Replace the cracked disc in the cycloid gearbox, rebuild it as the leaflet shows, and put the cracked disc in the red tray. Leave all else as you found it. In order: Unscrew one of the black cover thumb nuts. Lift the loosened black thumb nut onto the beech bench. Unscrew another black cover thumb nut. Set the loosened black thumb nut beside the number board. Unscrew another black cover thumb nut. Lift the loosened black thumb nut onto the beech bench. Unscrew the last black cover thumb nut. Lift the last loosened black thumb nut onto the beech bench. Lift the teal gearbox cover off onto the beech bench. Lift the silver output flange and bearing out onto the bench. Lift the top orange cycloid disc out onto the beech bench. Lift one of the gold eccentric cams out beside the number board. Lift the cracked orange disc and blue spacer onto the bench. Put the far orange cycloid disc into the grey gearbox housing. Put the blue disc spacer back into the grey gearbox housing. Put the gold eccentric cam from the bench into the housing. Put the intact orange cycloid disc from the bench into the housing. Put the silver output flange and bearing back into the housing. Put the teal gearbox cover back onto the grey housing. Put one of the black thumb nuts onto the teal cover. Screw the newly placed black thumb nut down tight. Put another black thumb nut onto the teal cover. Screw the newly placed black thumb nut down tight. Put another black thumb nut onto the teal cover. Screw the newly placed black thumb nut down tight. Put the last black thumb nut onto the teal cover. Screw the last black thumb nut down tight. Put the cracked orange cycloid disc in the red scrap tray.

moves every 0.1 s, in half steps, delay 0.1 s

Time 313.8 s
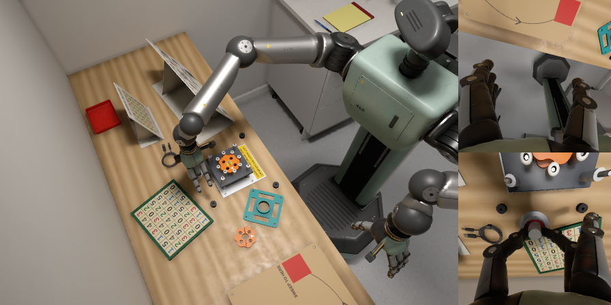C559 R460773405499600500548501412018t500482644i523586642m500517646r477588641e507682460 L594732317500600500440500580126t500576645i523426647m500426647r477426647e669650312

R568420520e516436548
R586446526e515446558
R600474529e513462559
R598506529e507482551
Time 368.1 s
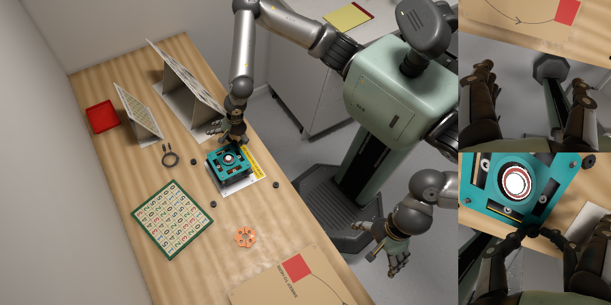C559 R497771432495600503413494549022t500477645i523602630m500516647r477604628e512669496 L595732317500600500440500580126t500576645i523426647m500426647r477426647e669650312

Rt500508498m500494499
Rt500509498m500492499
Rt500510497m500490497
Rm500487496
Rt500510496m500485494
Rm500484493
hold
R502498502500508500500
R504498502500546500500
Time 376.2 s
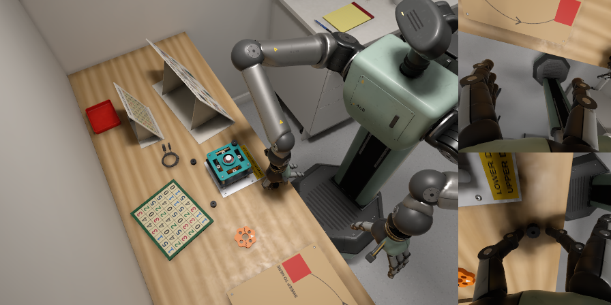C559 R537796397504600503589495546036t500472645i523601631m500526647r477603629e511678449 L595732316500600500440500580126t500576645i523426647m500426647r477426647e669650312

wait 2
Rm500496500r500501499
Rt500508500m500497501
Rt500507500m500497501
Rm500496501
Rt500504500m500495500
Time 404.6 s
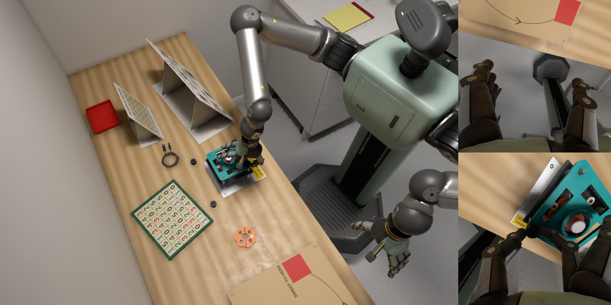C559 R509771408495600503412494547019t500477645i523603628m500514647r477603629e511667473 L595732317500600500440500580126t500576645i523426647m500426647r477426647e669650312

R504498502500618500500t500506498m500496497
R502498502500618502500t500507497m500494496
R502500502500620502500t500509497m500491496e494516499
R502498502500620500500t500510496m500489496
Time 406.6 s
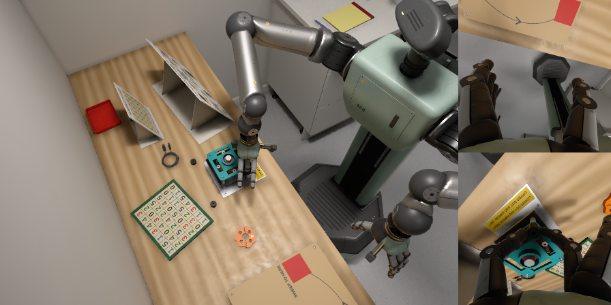C559 R510772407498600496479495402021t500479643i523603628m500517646r477603629e507677480 L595732317500600500440500580126t500576645i523426647m500426647r477426647e669650312

R500496502500610500500e497506490
R500498502498572500500
Rt500502503m500495501
R502498502500504500500t500503504m500494501
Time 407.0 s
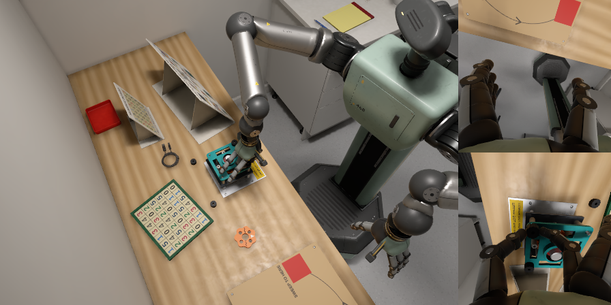C559 R509771407495600498419495442020t500477644i523603628m500515646r477603629e507677479 L595732316500600500440500580126t500576645i523426647m500426647r477426647e669649312

Rt500505503m500492500
Rt500504502m500493499
Rt500501499m500498499
R502502502500492500500t500499498m500501499
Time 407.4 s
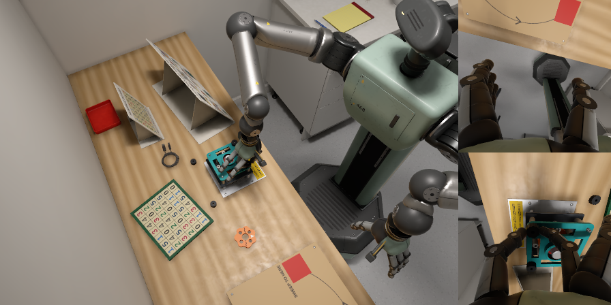C559 R509771407495600498417495444020t500477648i523603628m500515649r477603629e507677479 L595732317500600500440500580126t500576645i523426647m500426647r477426647e669650312

R502500502500452500500t500499497e502494500
R502498502500410500500t500499498m500501499
R502494500500392500500t500498499m500501499e503488506
R504494500500390500500t500496499m500503499
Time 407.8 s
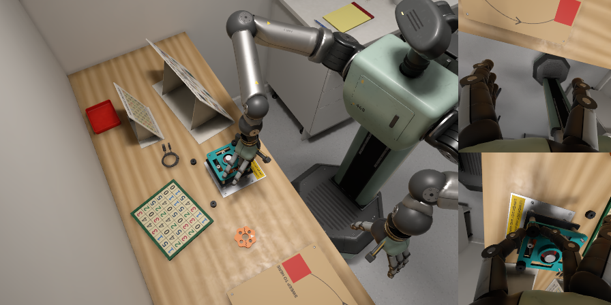C559 R509771407497600497442495419023t500476646i523603628m500517648r477603629e507676479 L595732317500600500440500580126t500576645i523426647m500426647r477426647e669650312

R504494502500388500500t500494500m500508499e504486500
R504496500500386500500t500494499m500510499
R504498500500388500500t500497500i500499501m500507500e505486492
R504498502500386500500m500503500
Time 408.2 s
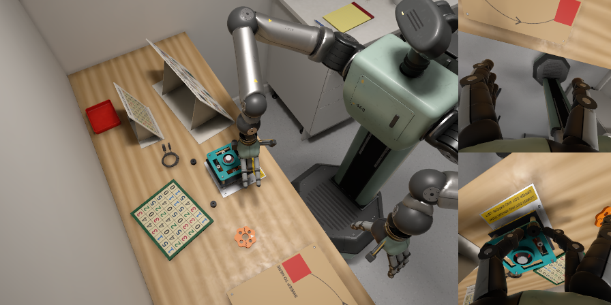C559 R510770407500600496520496402034t500471645i523603628m500523647r477603629e508673480 L595732317500600500440500580126t500576645i523426647m500426647r477426647e669649312

R502498502500388500500t500501500e505484486
R502498502500386500500t500502500
R502498502500388500500e508480481
R504500504500388500500e501496484
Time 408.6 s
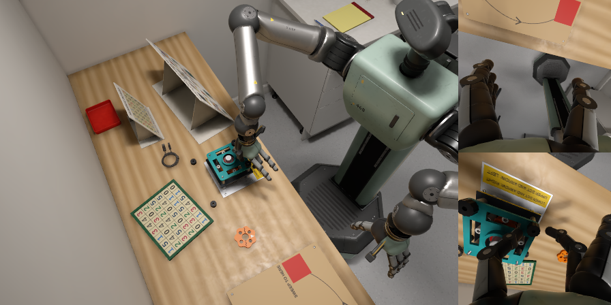C559 R510770407504600498587496451038t500471645i523602629m500526647r477603629e510669478 L595732317500600500440500580126t500576645i523426647m500426647r477426647e669650312

R502498504500388500500
R502498504500390500500
R500498502500386500500
R500498502500388500500e502498482
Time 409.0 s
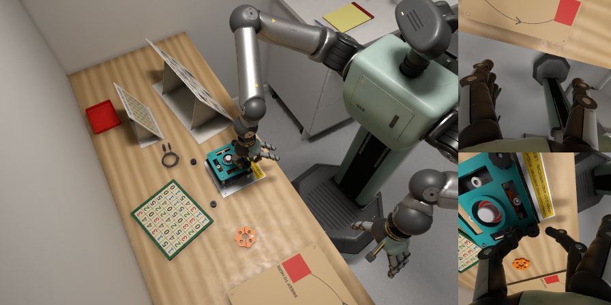C559 R510770408504600502595495531037t500472645i523602629m500526647r477603629e510667474 L595732317500600500440500580126t500576645i523426647m500426647r477426647e669650312

R502498502500388500500
R502500502500388500500
R500498502500386500500e503492488
R500498502500388500500e498502496
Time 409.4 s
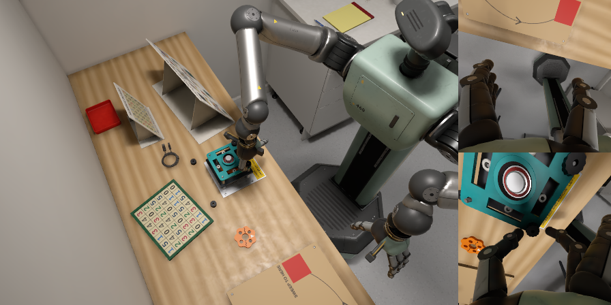C559 R510770408502600506540494592037t500472645i523602629m500526647r477603629e511666471 L595732317500600500440500580126t500576645i523426647m500426647r477426647e669650312

R500500502500390500500
R500500502500390500500
R500500502500388500500e498504504
R500502502500386500500
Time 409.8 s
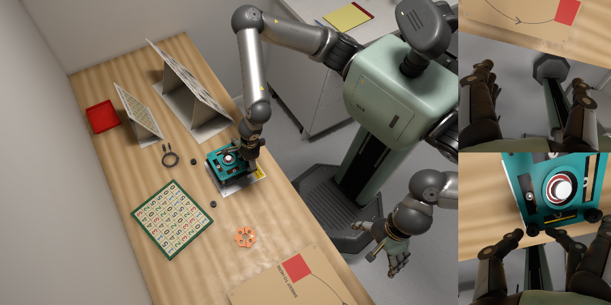C559 R510770408497600506459494591037t500472645i523602629m500526647r477603629e512664471 L595732317500600500440500580126t500576645i523426647m500426647r477426647e669650312

R500504500500388500500e493512511
R500502500500394500500
R500502502500434500500
R502500502500476500500
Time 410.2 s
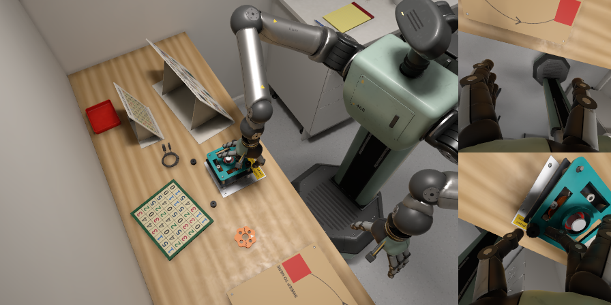C559 R509771408494600503405494532037t500472645i523602629m500526647r477603629e511666473 L595732317500600500440500580126t500576645i523426647m500426647r477426647e669650312

hold
R502498500
Rt500507500i500501499m500492500
Rm500487500
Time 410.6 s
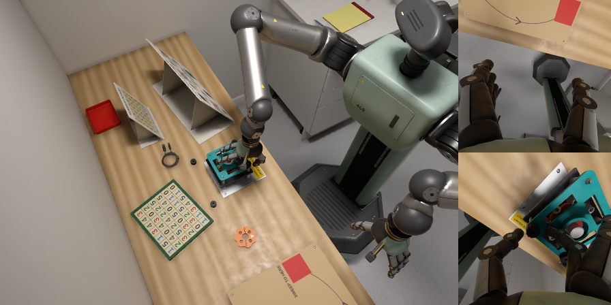C559 R509771408494600502403494521037t500472645i523602629m500526647r477603629e511666473 L595732317500600500440500580126t500576645i523426647m500426647r477426647e669650312

hold
hold
Rt500504499m500495499
Rt500506499m500493498
Rt500507498m500490496
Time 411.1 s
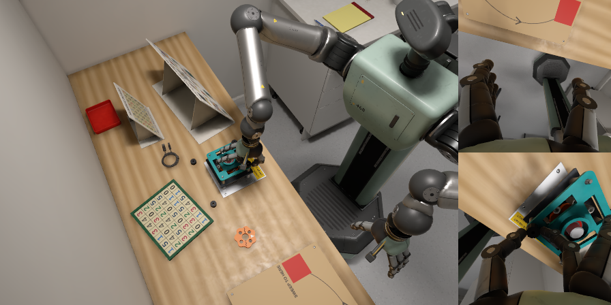C559 R509771408494600502403494522020t500478645i523603628m500515647r477603629e511666473 L595732317500600500440500580126t500576645i523426647m500426647r477426647e669650312

Rt500508498m500488495
Rt500509497m500486494
Rt500510497m500485493
Rt500511496m500483492
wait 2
R502498502498546500500
R502498502498592500500
R502498502500610500500
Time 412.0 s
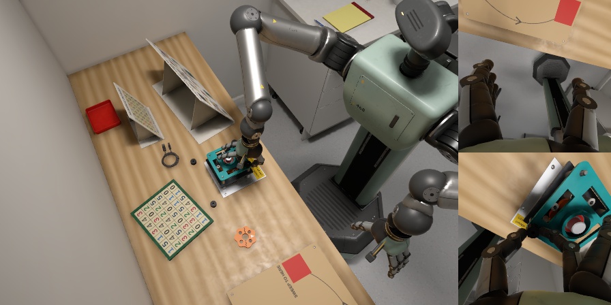C559 R509771408495600503410494543019t500478645i523603628m500515647r477603629e511667473 L595732317500600500440500580126t500576645i523426647m500426647r477426647e669650312

R502498502500612500500
R502498502500612500500
R502498502500612500500e494514497
R502498502500614500500
